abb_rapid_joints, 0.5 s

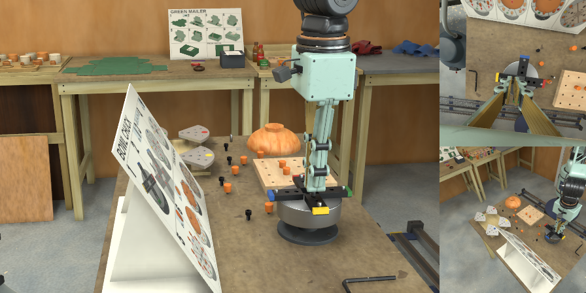R joints -25 44 80 0 56 26, 842 386 124, 0 0 -100, 0 -100 0, 6. Torso joints 30. Base. Camera 1117 1251 507, -11 -94 -34, -99 11 -1
MoveAbsJ [-25.5,44.4,80.0,-0.1,55.8,25.7], vmax, fine, tool0;
g_MoveTo 6.5;
Set_torso [30.4];
Set_base [0.0,0.0,0.0];

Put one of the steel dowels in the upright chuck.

MoveAbsJ [-25.5,44.9,80.5,-0.1,54.8,25.7], vmax, fine, tool0;
g_MoveTo 0.0;
Set_base [0.0,0.2,0.0];
